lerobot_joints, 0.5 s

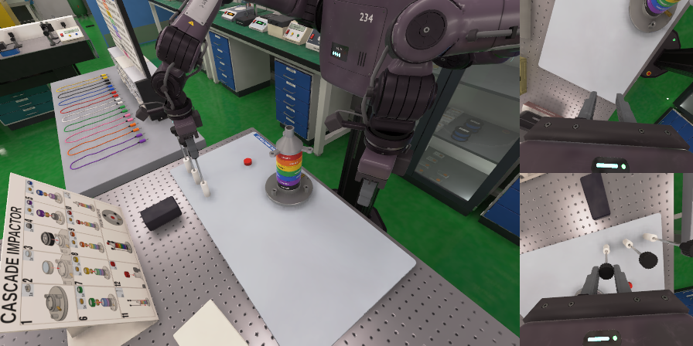R joints 114 12 -130 69 -65 34 -23, 599 -125 209, 0 0 -100, -18 -98 0, 26. L joints 144 64 -136 124 -82 20 77, 390 299 263, 0 0 -100, -91 -41 0, 35. Torso joints 762. Base. Camera 728 465 652, -36 -62 -70, -82 56 -7
{"right_j1.pos": 113.8, "right_j2.pos": 11.9, "right_j3.pos": -129.9, "right_j4.pos": 68.9, "right_j5.pos": -65.3, "right_j6.pos": 33.7, "right_j7.pos": -23.2, "right_grip.pos": 24, "left_j1.pos": 144.4, "left_j2.pos": 63.5, "left_j3.pos": -135.5, "left_j4.pos": 124.2, "left_j5.pos": -82.1, "left_j6.pos": 20.3, "left_j7.pos": 77.3, "left_grip.pos": 32, "t1.pos": 761.5, "forward.pos": 0.0, "left.pos": 0.0, "turn_left.pos": 0.0}

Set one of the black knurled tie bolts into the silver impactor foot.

{"right_j1.pos": 124.4, "right_j2.pos": 9.1, "right_j3.pos": -130.0, "right_j4.pos": 66.8, "right_j5.pos": -73.4, "right_j6.pos": 43.8, "right_j7.pos": -32.8, "right_grip.pos": 0, "left_j1.pos": 144.4, "left_j2.pos": 63.6, "left_j3.pos": -135.6, "left_j4.pos": 124.3, "left_j5.pos": -82.2, "left_j6.pos": 20.3, "left_j7.pos": 77.2, "left_grip.pos": 32, "t1.pos": 761.6, "forward.pos": 0.0, "left.pos": -0.1, "turn_left.pos": 0.0}
